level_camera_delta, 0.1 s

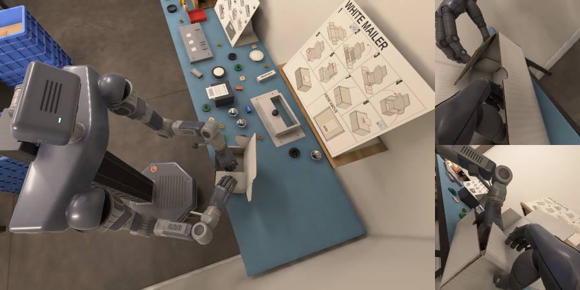R 23 928 180, 46 72 52, 17 -64 75, 59, tips 16 10 124, 21 84 125, 4 84 126, -12 85 122, -28 87 109. L 31 1004 314, 30 95 12, -29 -3 96, 31, tips 15 -24 124, 21 -70 125, 4 -70 125, -12 -71 122, -27 -73 109. Base. Camera 1824, -2 93 38, 100 2 0

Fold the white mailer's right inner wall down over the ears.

R500505505482494496499t500500500i501499500m500500500r500501500l500500500 L499510500502500502506t500500500i502487502l500500500 B500500500
